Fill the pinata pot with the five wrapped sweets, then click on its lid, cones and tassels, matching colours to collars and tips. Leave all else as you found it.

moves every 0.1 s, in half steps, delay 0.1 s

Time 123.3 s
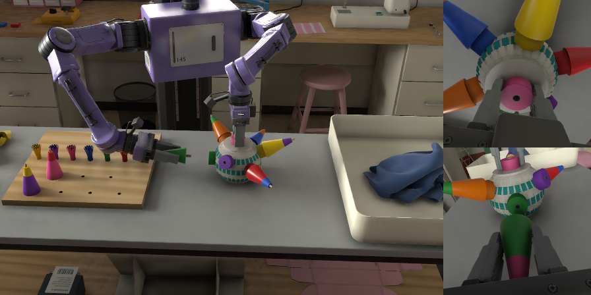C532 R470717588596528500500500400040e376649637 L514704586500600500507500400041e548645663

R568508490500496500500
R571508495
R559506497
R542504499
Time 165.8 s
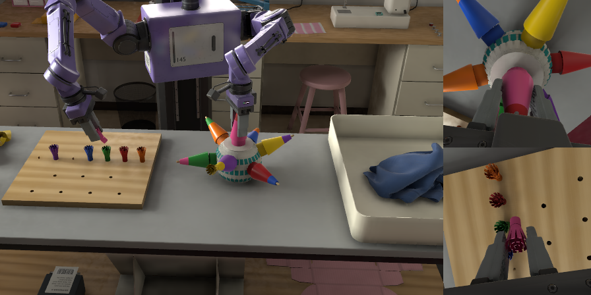C532 R413701587536593511497512401027e381615654 L514695586500600500535500406041e547641664

R596522470504500450500
R596526472504500450500
R594530473504502450500
R592536477504502452500
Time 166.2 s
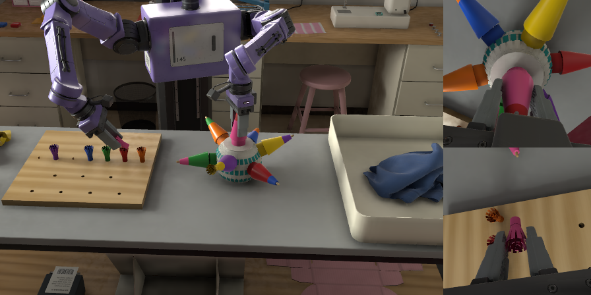C532 R429704582560579514502515401027e378626647 L514695586500600500535500406041e547641663

R589540481504502452500
R586546489504500452500
R583550494504500452500
R582546502506500454500
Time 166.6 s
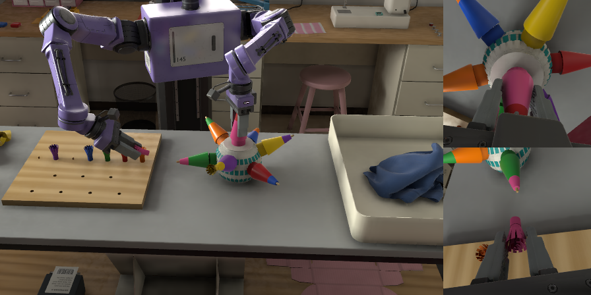C532 R444711579579559516507517402027e378639639 L514695586500600500535500406041e547641663

R576536505505502460500
R556524507503502472500
hold
hold
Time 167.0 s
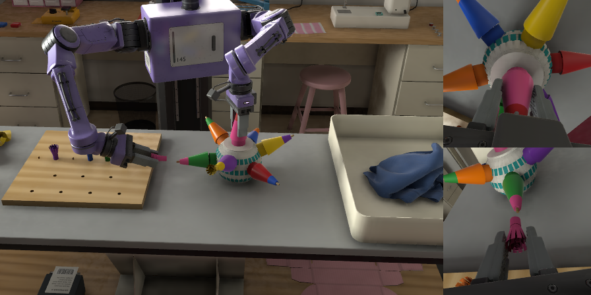C532 R455716580590541517510517402027e379648636 L514695586500600500535500406041e547641663

hold
hold
hold
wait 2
R502502498
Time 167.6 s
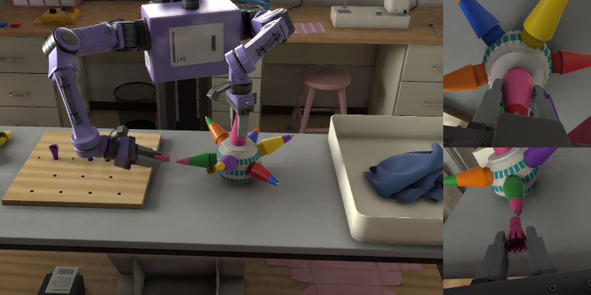C532 R456716580590540517510517402027e379648635 L514695586500600500535500406041e547641663

hold
R502502498
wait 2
L500504500502500500517
L500500500
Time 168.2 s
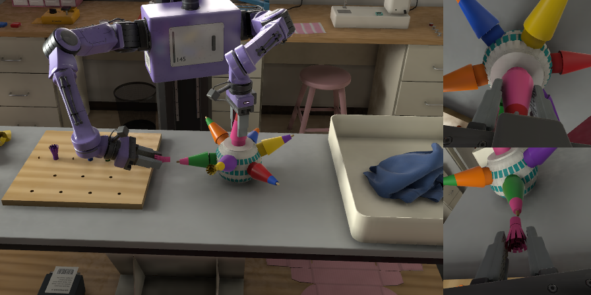C532 R456717580590540517510517402027e379648635 L514695586500600500535500406041e547641663

hold
hold
hold
hold
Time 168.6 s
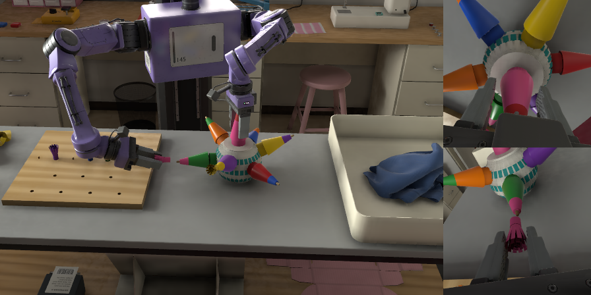C532 R456717580590540517510517402027e379648635 L514695586500600501535501406058e546641663

hold
hold
L502498500498500500500
L502498500498500500479
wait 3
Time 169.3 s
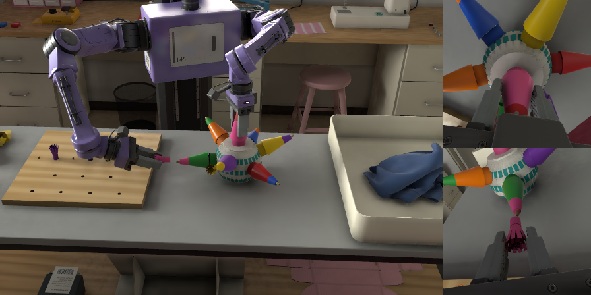C532 R456717580590540517510517402027e379648635 L514695586500600500535500406041e547641664

hold
L500504500500500500494
L500508500
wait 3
R510508497500498496500
R519514494501496494500
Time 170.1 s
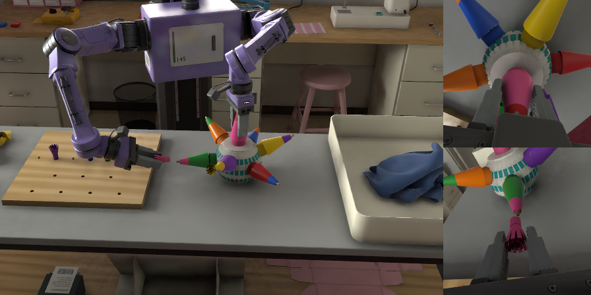C532 R456717580590540517511517402027e379649635 L514695586500600500535500406041e547641664

R523516495501496494500
R523510497500498496500
R524504501
R524500501
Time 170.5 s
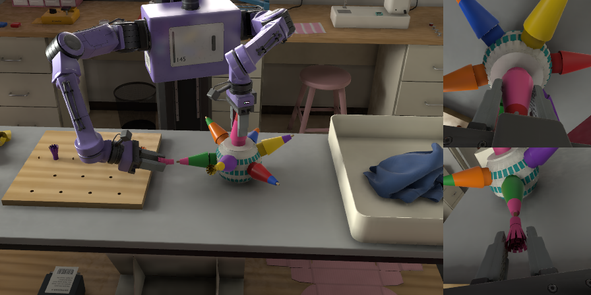C532 R460719580591537519513517402027e382651633 L514695586500600500535500406041e547641664

R524502503
R522502503
R516502502
R512502501
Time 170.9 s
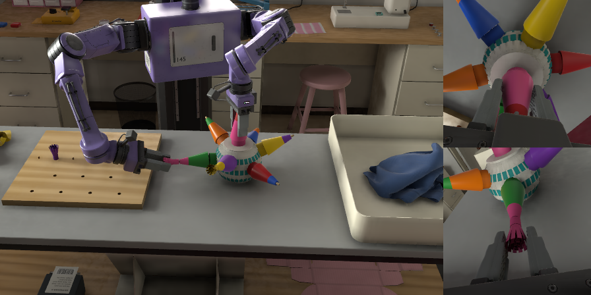C532 R463719580591537519513517402027e384651632 L514695586500600500535500406041e547641664

hold
R506502499
R502500498
R500500498
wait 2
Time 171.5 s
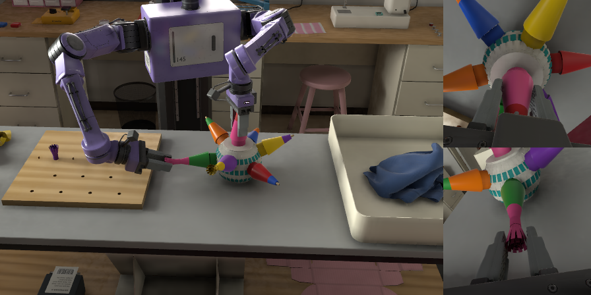C532 R464719580591537519513517402027e384651632 L514695586500600500535500406041e547641664

R498500500
R496500500
hold
hold
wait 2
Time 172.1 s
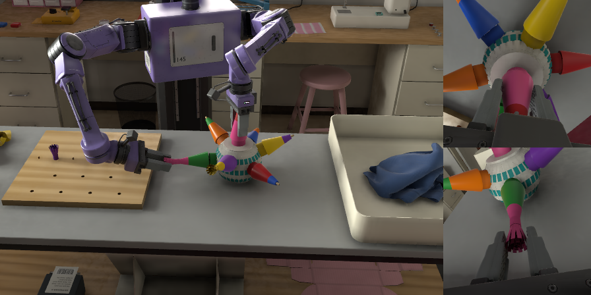C532 R463719580591537519513517402027e383651632 L514695586500600500535500406041e547641664

hold
hold
R500500498
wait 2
L500510500
R498500498 L500512500
R492500497
R484500496
R478500495
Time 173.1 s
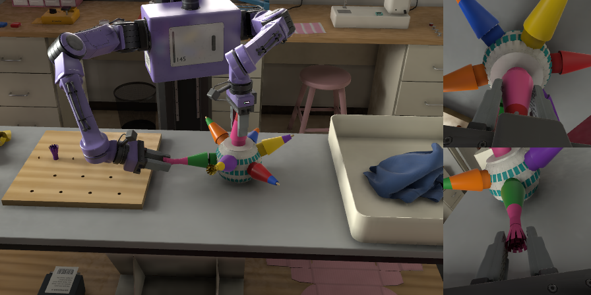C532 R462719580591537519513517402027e383651632 L514695586500600500535500406041e547641664

R478500495
R488500499
R502500500
R514502502
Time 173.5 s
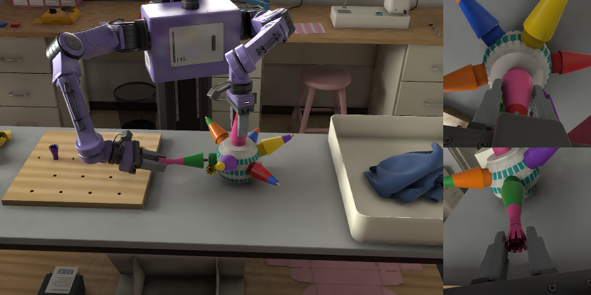C532 R459719579591537519513517402027e382651633 L514695586500600500535500406041e547641664

R522502501
R524502501
R526502501
R522502503
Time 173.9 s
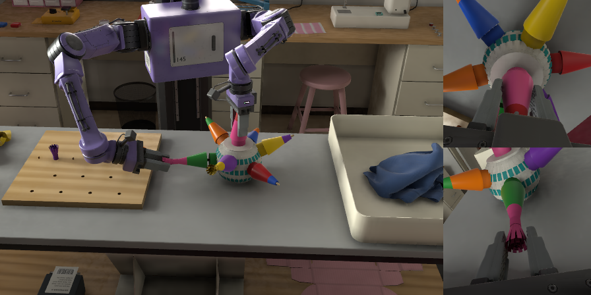C532 R463719580591537519513517402027e384651632 L514695586500600500535500406041e547641664

R518502502
hold
R510502501
R504502500
R500500498
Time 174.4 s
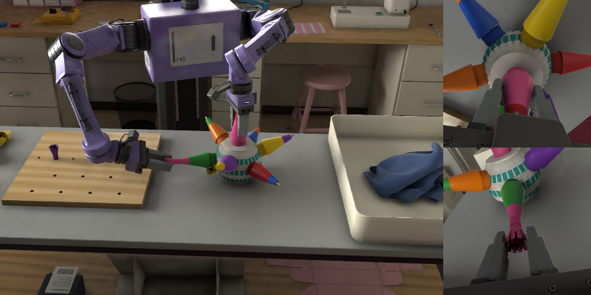C532 R464719580591537518513517402027e384651632 L514695586500600500535500406041e547641663

R498500498
hold
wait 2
R498500500
R496500500
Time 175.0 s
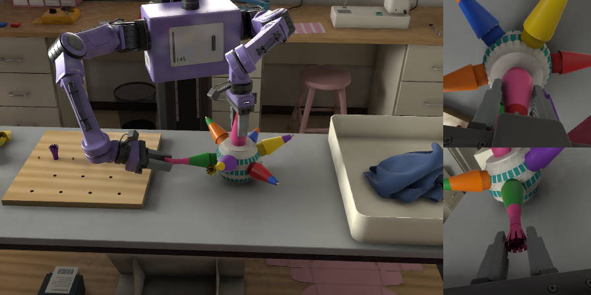C532 R464719580591537519513517402027e384651632 L514695586500600500535500406041e547641664

hold
hold
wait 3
R500502498 L500514500
R492502497
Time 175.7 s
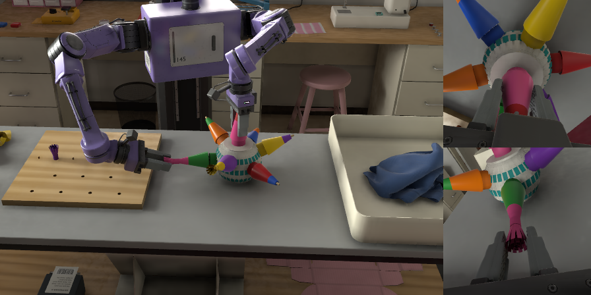C532 R463719580591537519513517402027e383651632 L514695586500600500535500406041e547641664

R484500496
R476500495
R476500495
R488500497
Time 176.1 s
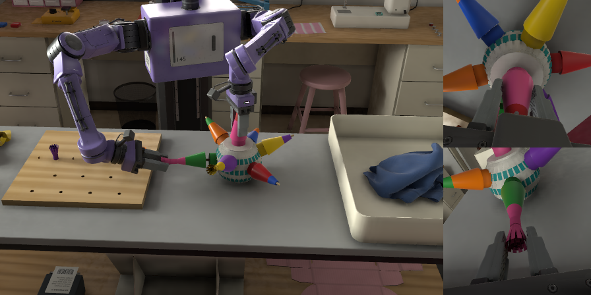C532 R460719580591537519513517402027e382651633 L514695586500600500535500406041e547641664

R502502498
R514502500
R522502501
R524502501
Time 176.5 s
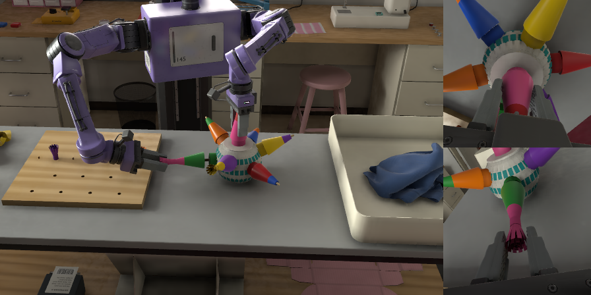C532 R461719580591537519513517402027e383651633 L514695586500600500535500406041e547641664

R524502503
R520504502
R516504502
R510502499
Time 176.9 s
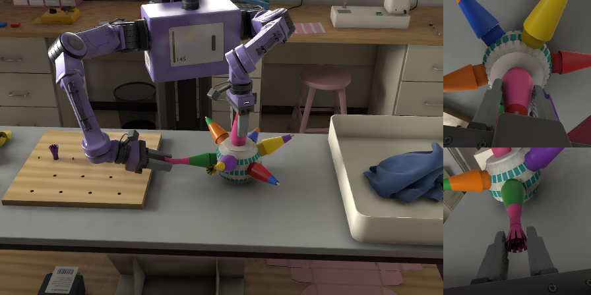C532 R464719580591537518513517402027e384651632 L514695586500600500535500406041e547641664

hold
R504500499
R498500498
hold
hold
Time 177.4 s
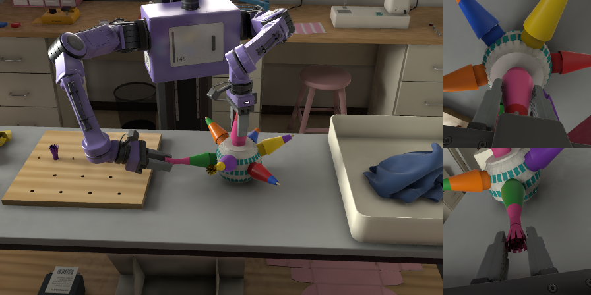C532 R464719580591537519513517402027e384651632 L514695586500600500535500406041e547641664

hold
R498500500
hold
hold
R498502498
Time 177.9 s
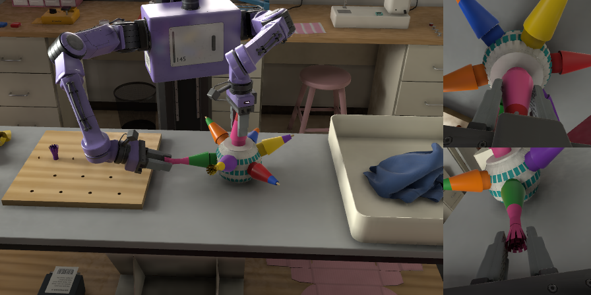C532 R463719580591537518513517402027e384651632 L514695586500600500535500406041e547641664

hold
hold
hold
R498496500500502504500
R494492501499502508500
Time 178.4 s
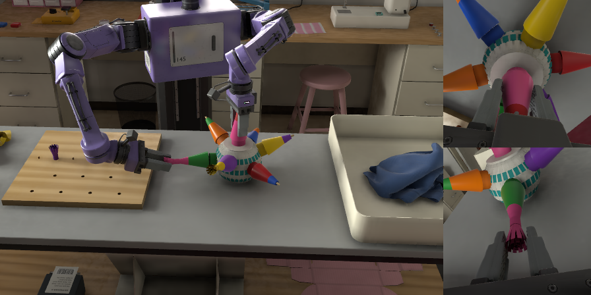C532 R463719580591537519513517402027e383651632 L514695586500600500535500406041e547641664

R488490501499502508500
R480494498
R476496497
R476500495
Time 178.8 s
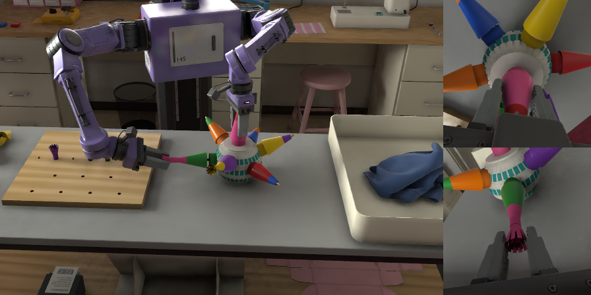C532 R461717580590541517511517402027e382648634 L514695586500600500535500406041e547641664

R482500496
hold
hold
hold
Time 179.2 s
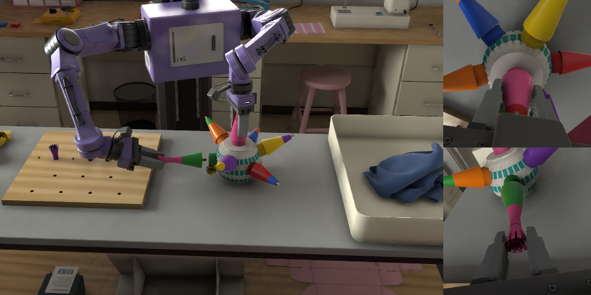C532 R458717580590541517511517402027e381648634 L514695586500600500535500406041e547641664

hold
R506502499
R514502500
R522502501
R526502501
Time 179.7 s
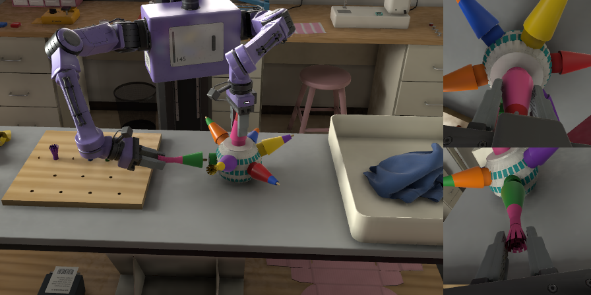C532 R460717580590541517511517402027e382648634 L514695586500600500535500406041e547641664

R526502501
R526504501
R524504501
R522504501
